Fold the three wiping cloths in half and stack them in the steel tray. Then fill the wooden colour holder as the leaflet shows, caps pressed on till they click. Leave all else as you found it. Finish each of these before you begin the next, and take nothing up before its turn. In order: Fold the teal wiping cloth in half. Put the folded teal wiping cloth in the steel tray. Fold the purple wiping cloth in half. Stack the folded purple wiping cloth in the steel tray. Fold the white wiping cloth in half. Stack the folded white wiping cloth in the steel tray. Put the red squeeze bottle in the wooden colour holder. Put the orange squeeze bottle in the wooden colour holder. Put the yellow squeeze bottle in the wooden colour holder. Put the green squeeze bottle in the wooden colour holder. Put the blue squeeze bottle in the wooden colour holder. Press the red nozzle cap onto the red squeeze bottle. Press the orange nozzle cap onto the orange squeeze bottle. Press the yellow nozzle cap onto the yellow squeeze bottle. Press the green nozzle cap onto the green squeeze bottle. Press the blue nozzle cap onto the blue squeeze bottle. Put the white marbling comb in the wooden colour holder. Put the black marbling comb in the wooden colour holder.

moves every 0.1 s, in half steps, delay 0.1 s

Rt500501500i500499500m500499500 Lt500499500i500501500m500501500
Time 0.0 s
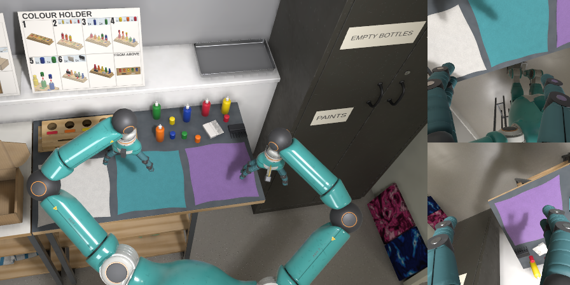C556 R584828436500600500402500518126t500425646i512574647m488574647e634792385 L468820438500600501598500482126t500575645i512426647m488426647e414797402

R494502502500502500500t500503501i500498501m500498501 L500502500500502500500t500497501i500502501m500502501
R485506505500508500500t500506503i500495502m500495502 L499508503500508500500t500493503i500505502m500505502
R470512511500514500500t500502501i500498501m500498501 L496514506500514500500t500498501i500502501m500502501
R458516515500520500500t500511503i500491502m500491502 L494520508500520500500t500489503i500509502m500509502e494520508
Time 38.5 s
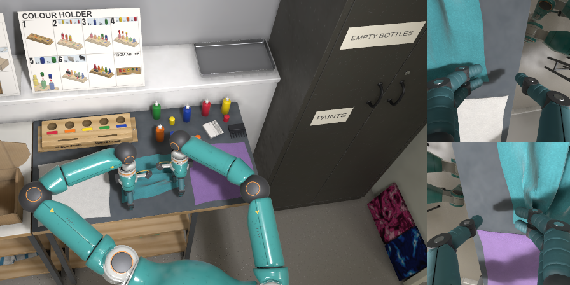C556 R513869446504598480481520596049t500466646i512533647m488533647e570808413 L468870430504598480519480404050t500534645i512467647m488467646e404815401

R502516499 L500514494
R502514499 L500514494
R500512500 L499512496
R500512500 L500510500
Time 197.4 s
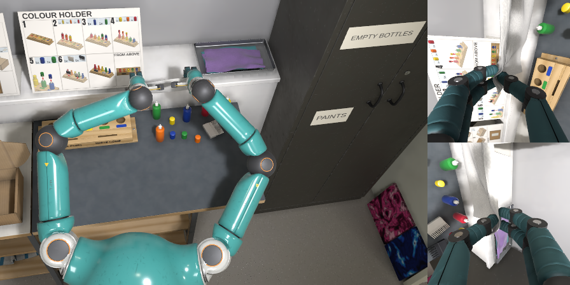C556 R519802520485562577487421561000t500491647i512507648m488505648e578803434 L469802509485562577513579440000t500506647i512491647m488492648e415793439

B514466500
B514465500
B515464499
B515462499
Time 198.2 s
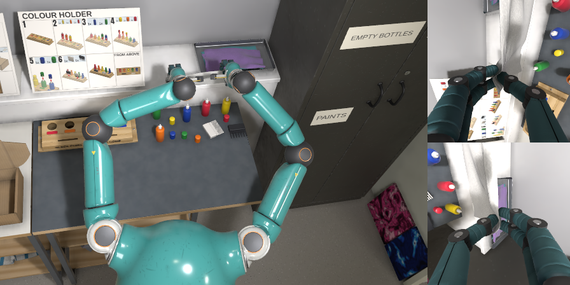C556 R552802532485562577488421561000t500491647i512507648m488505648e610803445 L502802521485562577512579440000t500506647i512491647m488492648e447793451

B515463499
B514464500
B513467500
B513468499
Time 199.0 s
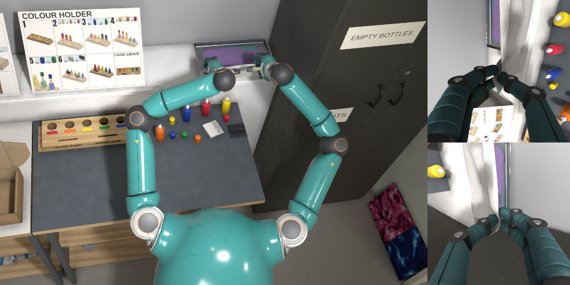C556 R583802543485562577488421561000t500491647i512507648m488505648e640803456 L533802533485562577512579439000t500506647i512491647m488492648e478793463

B507481499
B506484499
B505488500
B504492500
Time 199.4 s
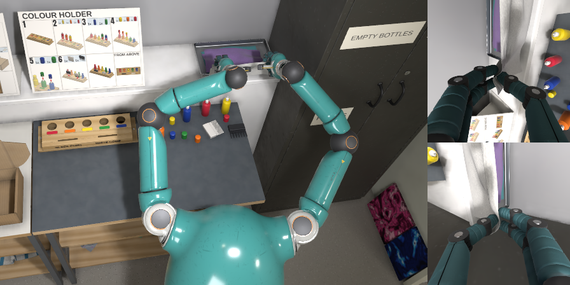C556 R592802546486562577488421561000t500491647i512507648m488505648e649803459 L542802536485562577512579439000t500506647i512491647m488492648e487793466

B502495500
hold
hold
hold
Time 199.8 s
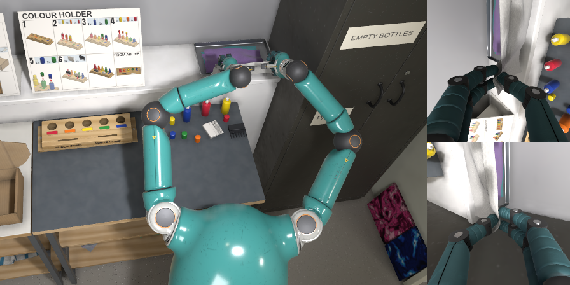C556 R594802547485562577488421561000t500491647i512507648m488505648e652803460 L544802537485562577512579439000t500506647i512491647m488492648e489793467

hold
hold
hold
hold
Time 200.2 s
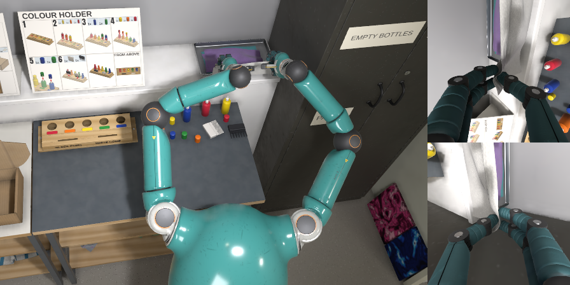C556 R594802547486562577488421561000t500491647i512507648m488505648e652803460 L544802537485562577512579439000t500506647i512491647m488492648e489793467

hold
hold
hold
hold
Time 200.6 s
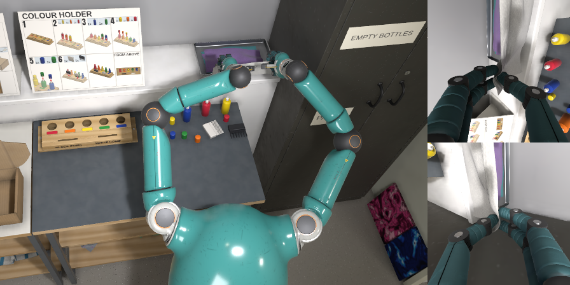C556 R594802547486562577488421561000t500491647i512507648m488505648e652803460 L544802537485562577512579439000t500506647i512491647m488492648e489793467

hold
hold
hold
R500500506502500499500 L500500506502500499500
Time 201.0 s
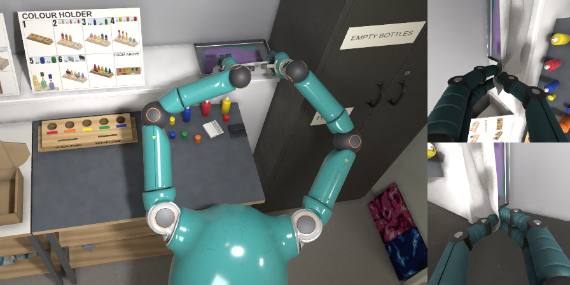C556 R594802547486562577488421561000t500491647i512507648m488505648e652803460 L544802537485562577512579439000t500506647i512491647m488492648e489793467

R498500513504500501500 L498500513504500501500
R495500523505502502500 L497500522505500502500
R493500530507502502500 L495500529507500502500
R494500536509502501500 L493500534509500501500
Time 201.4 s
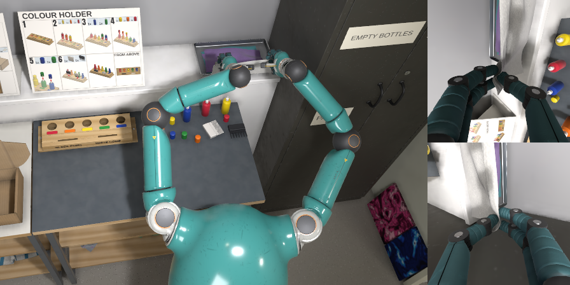C556 R594802550486560579489420559000t500491647i512507648m488505648e651803461 L544802540485560579511580441000t500506647i512491647m488492648e489794468

R495500540511502502500 L492500539511500500500
R493500541511500502500 L495498540511500502500
R494500542511502502500 L495498540511502502500
R493498541511502502500 L493498541511502502500
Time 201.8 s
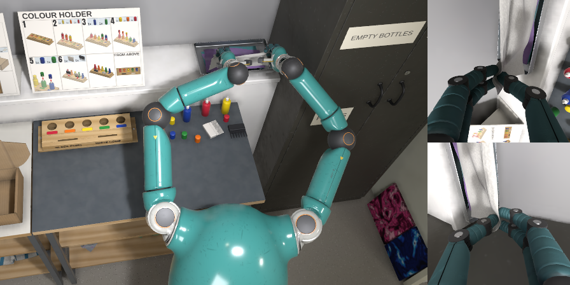C556 R592802558486554583490416553000t500491647i512507648m488505648e647805464 L542802548484553583510585448000t500506647i512492647m488492648e490795469

R493498541513502502500 L491500541511500502500
R493498541513502502500 L495500540511500502500
R494500542511502502500 L497498539511500502500
R493500541511502502500e478502510 L495498540513500502500
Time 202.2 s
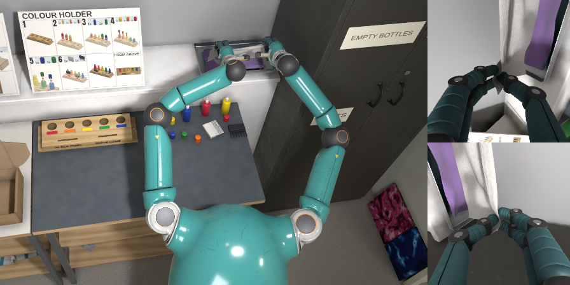C556 R591801568486546588492411545000t500491647i512507648m488505648e643808467 L541801557483546587508589455000t500506647i512492647m488492648e491798470

R493500541511502502500 L493500541513500502500
R491498541511500502500 L493500541511500502500
R494500542511502502500 L493498541511502500500
R493500541511502502500 L495500540511502500500
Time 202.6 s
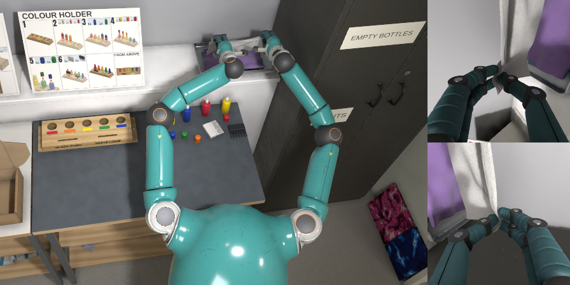C556 R589801577487538591494408538000t500491647i512507648m488505648e637809469 L539801567482538591507593463000t500506647i512492647m488492648e493800472

R493502541513502502500 L493502541511500502500
R493504541513500502500 L495506540513500502500
R494508542513500502500 L495508540513500502500
R491510541513500502500 L493508541513500502500
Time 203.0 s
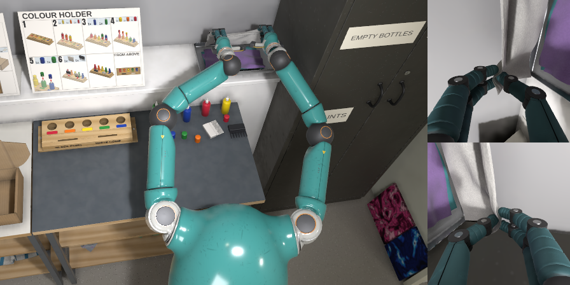C556 R588801586487530595496405529000t500491647i512507647m488505648e631812472 L538801576482530594506595471000t500505647i512492647m488492648e495803473

R493510541513500502500 L493510541513500502500
R493510541513500502500 L493512541514500504500
R493512541513502502500 L494512538514502504500
R492514539513502502500 L494514536513502502500
